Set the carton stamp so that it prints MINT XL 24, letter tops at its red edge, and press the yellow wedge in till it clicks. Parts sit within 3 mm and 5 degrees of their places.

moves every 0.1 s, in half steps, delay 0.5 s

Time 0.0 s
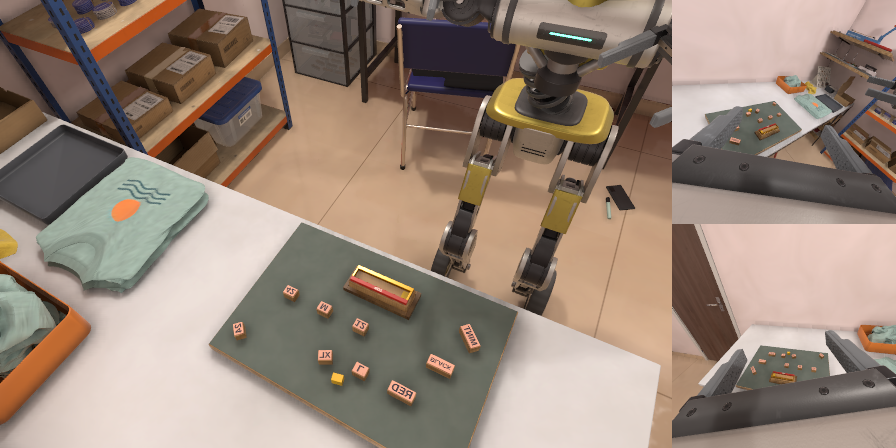C551 R513588426474521406404485523110e492616526 L588599380406524477474487596110e666649370

hold
B504500505
B514500518
B526501535
R498502491 B538502550
L502502496 B546502560
B551503566
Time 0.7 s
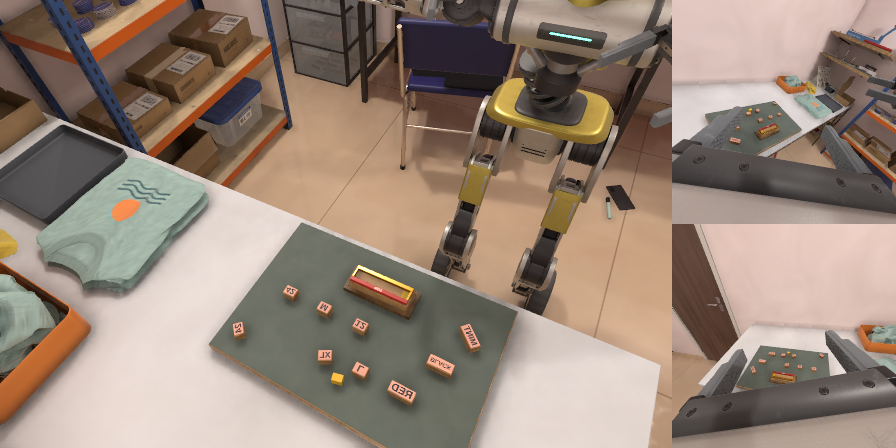C551 R513587426474521406404485523110e492616526 L588599380406524477474487596110e666649370

B550503566
B546503561
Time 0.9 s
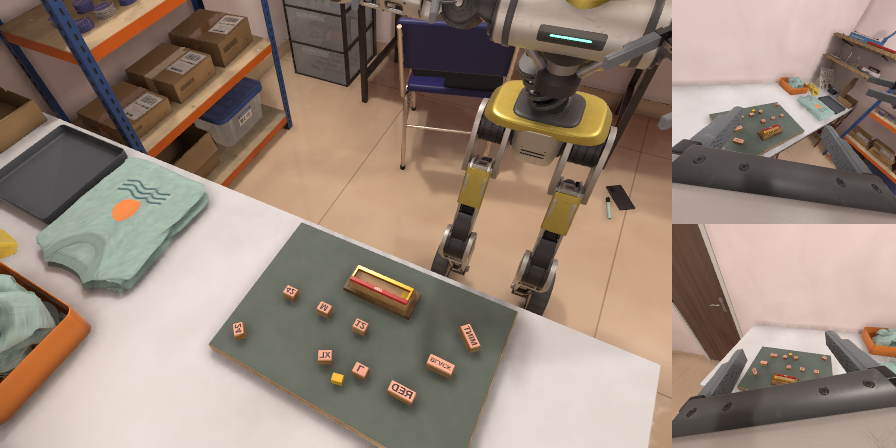C551 R513587420478521405403485519110e490616522 L590599377406524474470488595110e667649369

B538502551
B528501537
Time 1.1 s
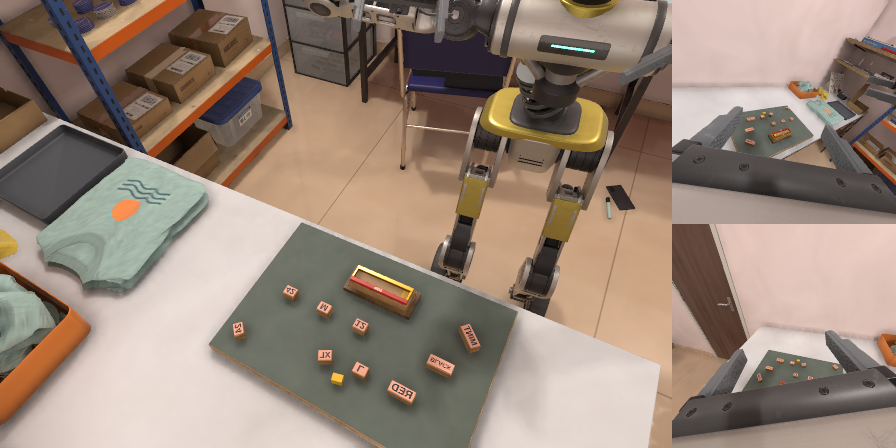C551 R514587403486521403402484511110e483615506 L594599367409524466463487592110e672649366

L500498503 B515500520
L498498504
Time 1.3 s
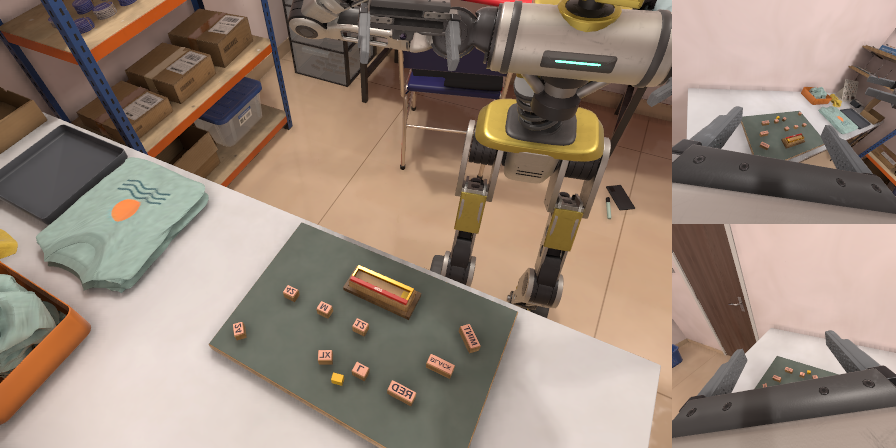C551 R517587383496521402401485501110e476615483 L600599355413524457454487588110e677649363

R499498508
hold
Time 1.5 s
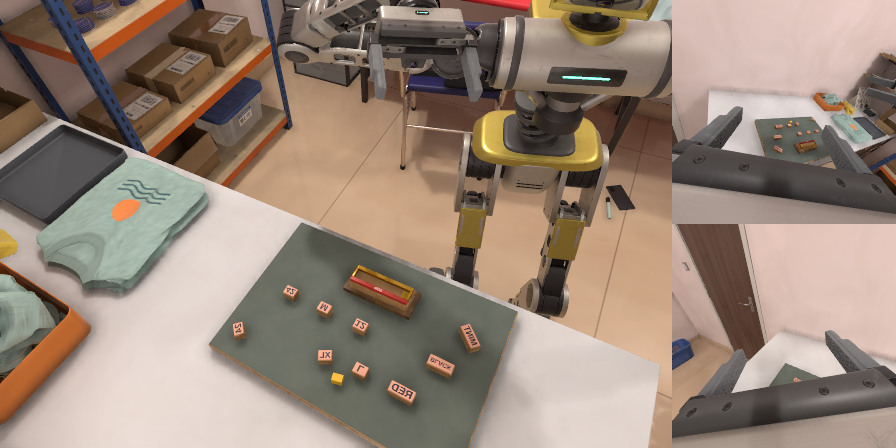C551 R521588365504522402402485492110e471615460 L607599346417524450446487583110e683649360

hold
hold
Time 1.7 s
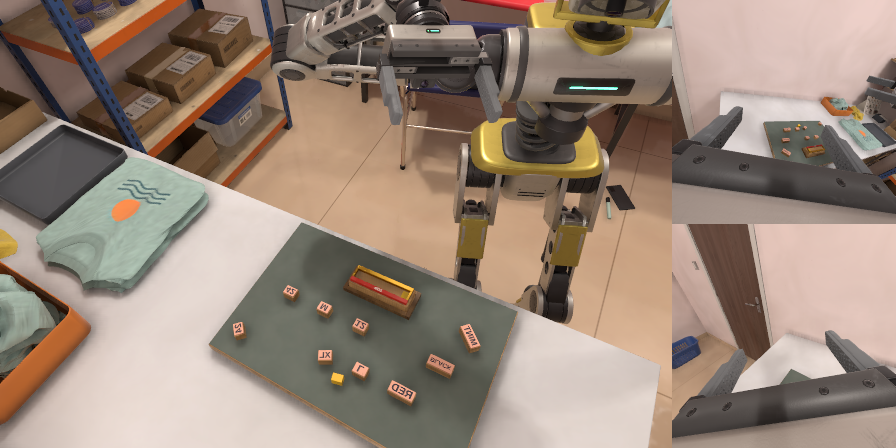C551 R524588356509522403402485487110e469615446 L611599340420524446442487580110e687649359

R500500500
hold
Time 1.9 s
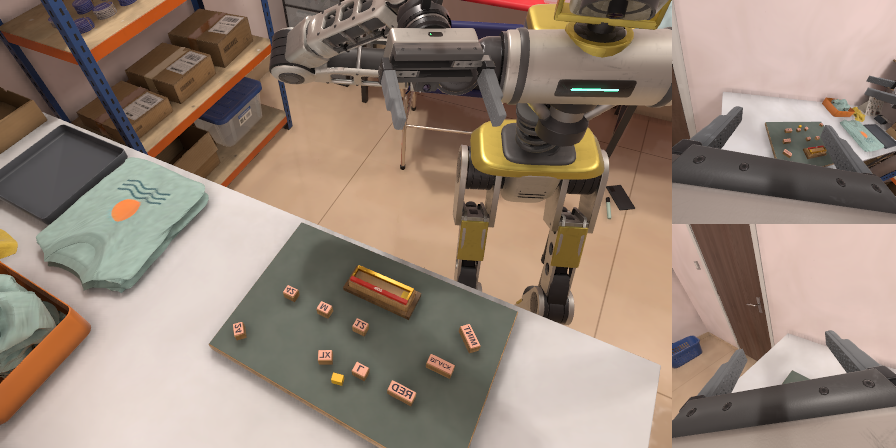C551 R525587356510522403402485487110e469615443 L611599341420524445442487580110e688649358

hold
R502510493503500500500
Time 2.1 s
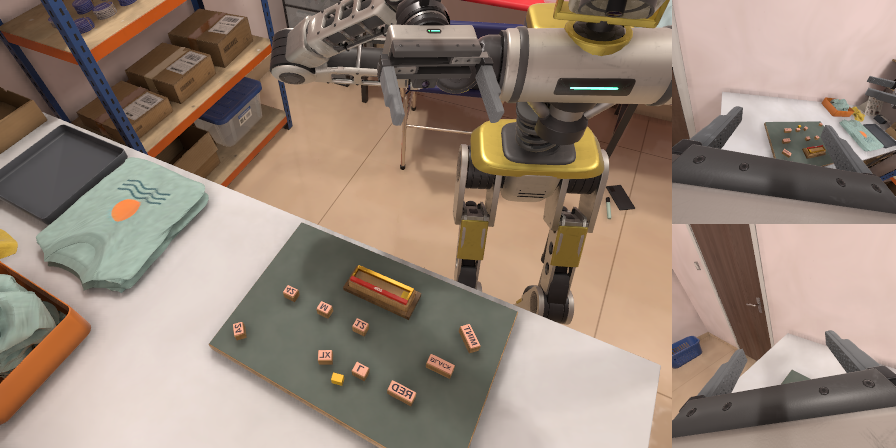C551 R524587357509522403402485487110e469616443 L611599341420524445442487580110e688649359

R504524485507500500492
R506546471513500500500
R508562461517500500485
R510578450524500499500
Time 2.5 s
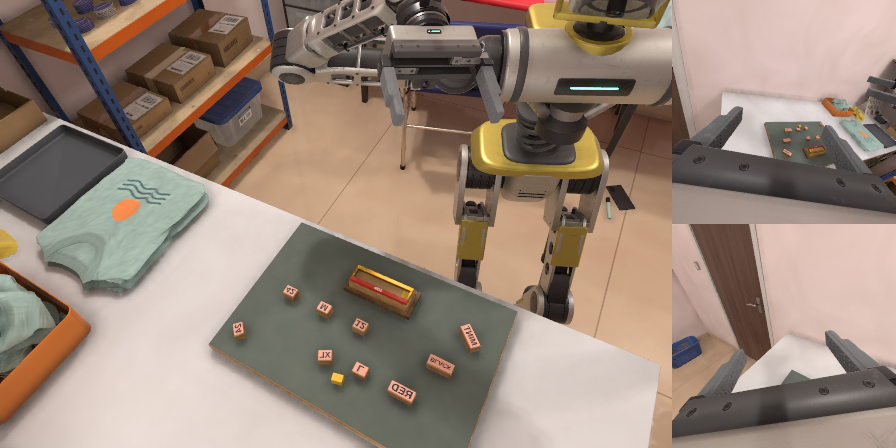C551 R524587357509521403402485487110e469616443 L611599341420524445442487580110e688649359

R512588443527500500477
R514594442527500500500
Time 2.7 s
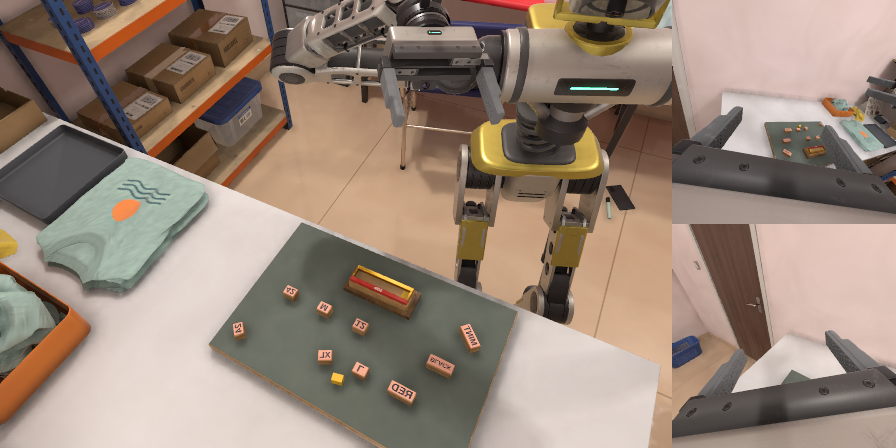C551 R525588356509522403402485487110e469615443 L611599341420524445442487580110e688649359

R514596442527500500490
R514596442527500500500
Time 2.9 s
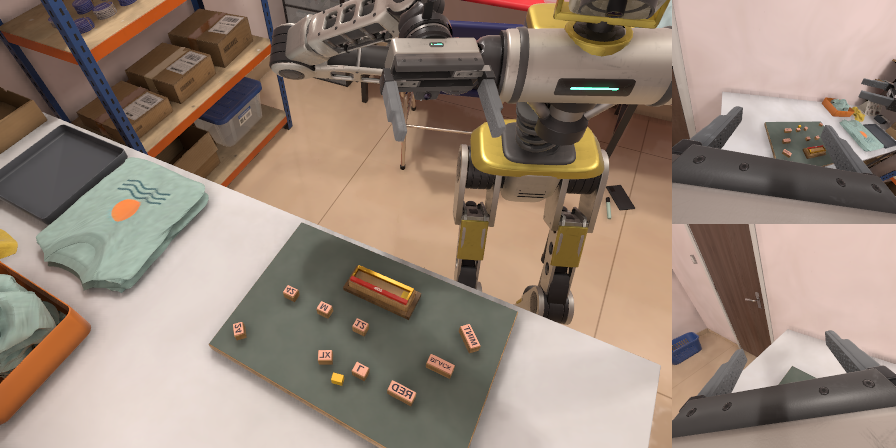C551 R525593353509527404402485486110e469612444 L611599341420524445442487580110e688649359

R514594445527498500492
R515596456528498501500
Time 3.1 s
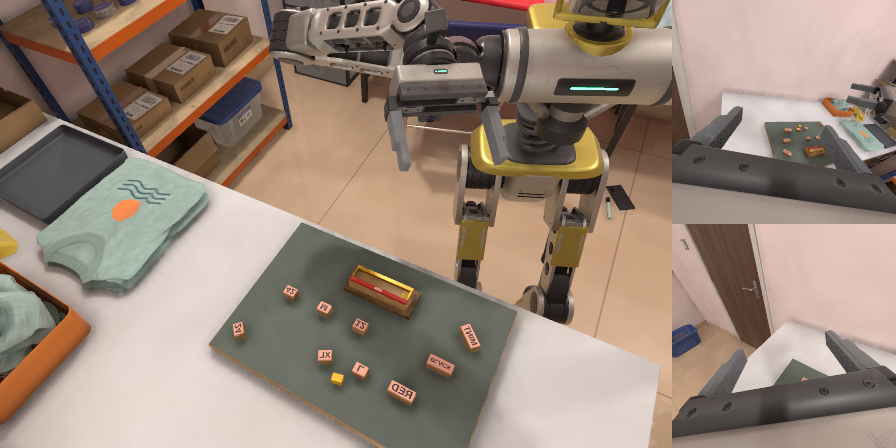C551 R526601348509535407402487485110e471604446 L611599341420524445442487580110e688649359

R518598471528498501492
R522602489528498501500
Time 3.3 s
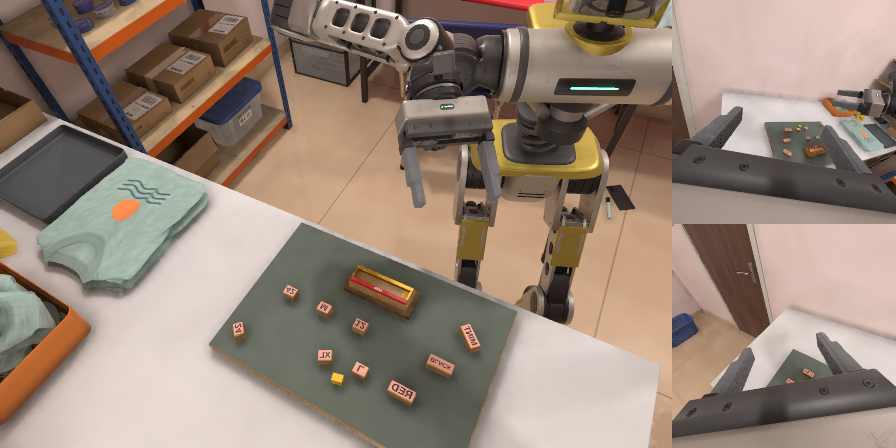C551 R528611341509544411402488484087e474593444 L611599341420524445442487580110e688649359

R522606506528498501492
R522606516528498501500e513516430
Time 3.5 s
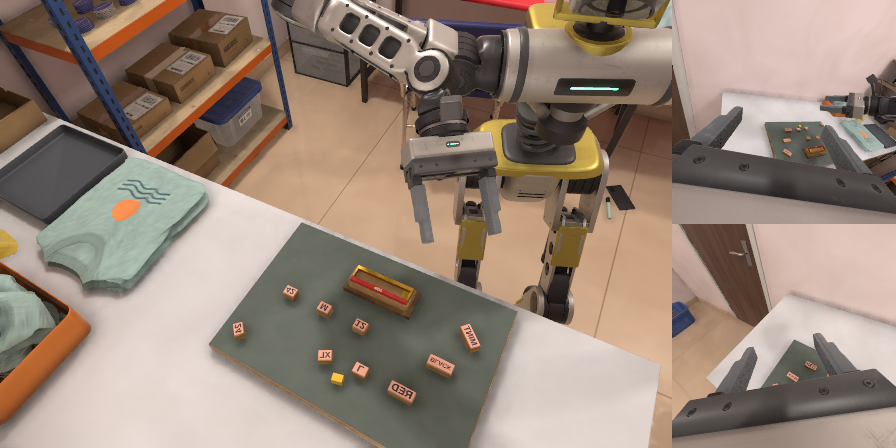C551 R529622335509553416402490483079e478584436 L611599341420524445442487580110e688649359

R524608522531498502492e507530430
R524608522531498502500e507542430
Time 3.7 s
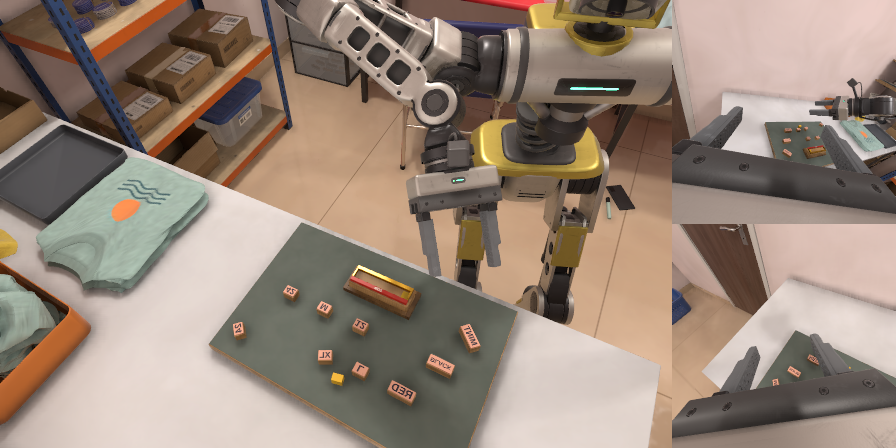C551 R531633330510562422402491481071e482579427 L611599341420524445442487580110e688649359

R524606522528496501493e511544432
R521602522527496502500e518540434
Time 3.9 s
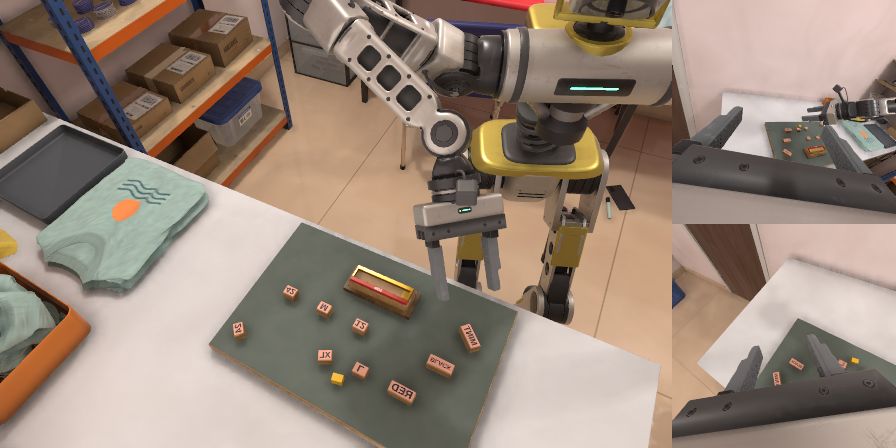C551 R533644328510571430402493479063e485577418 L611599341420524445442487580110e688649359

R519592518522498503500
R515574514517498502500
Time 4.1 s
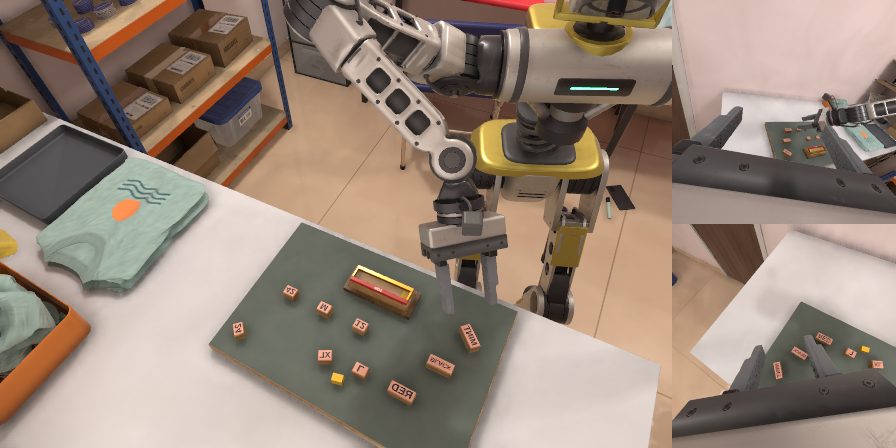C551 R536656330510578438403495478055e486578410 L611599341420524445442487580110e688649359

R509556508510498500500
R504534505
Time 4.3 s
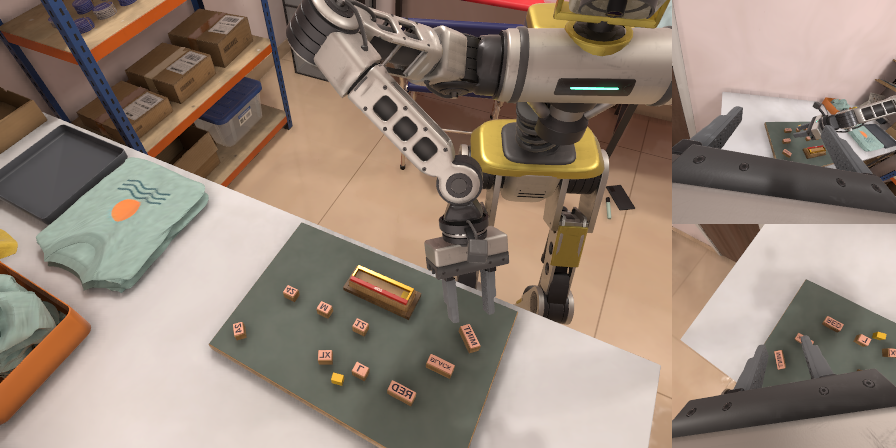C551 R538668332510585448403497477047e487583402 L611599341420524445442487580110e688649359

R500518503502500499497
R500506500500500500497
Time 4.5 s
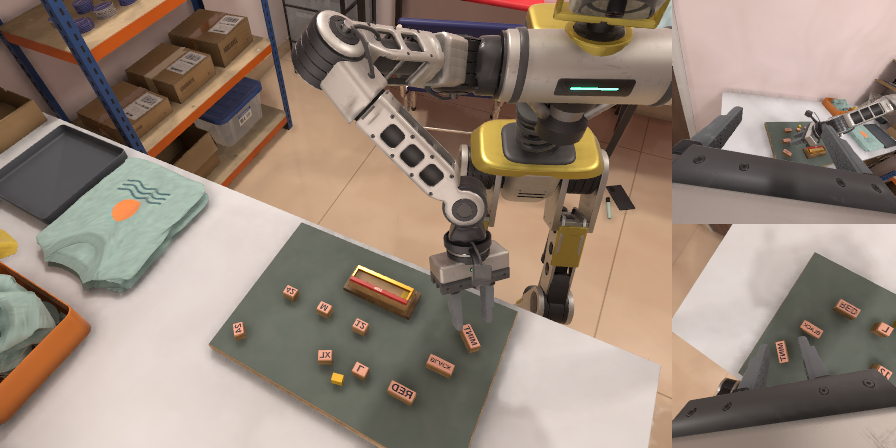C551 R541679335510590457403498475040e489587395 L611599341420524445442487580110e688649359

hold
hold
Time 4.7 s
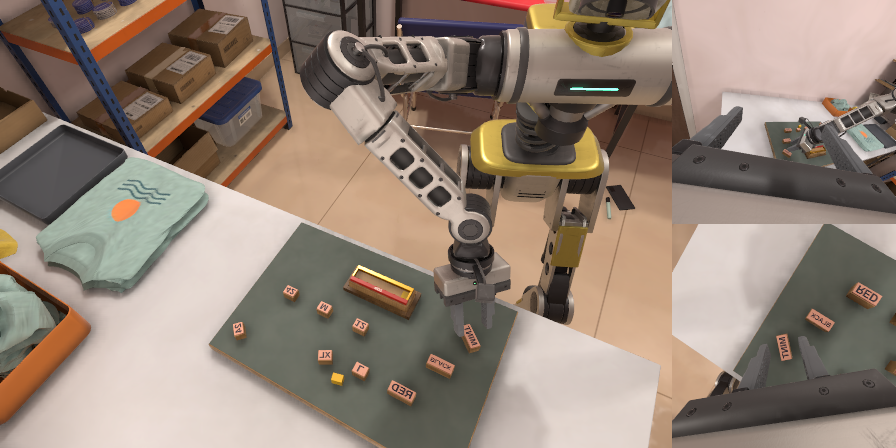C551 R543688336509593463403499474040e492591389 L611599341420524445442487580110e688649359

hold
hold
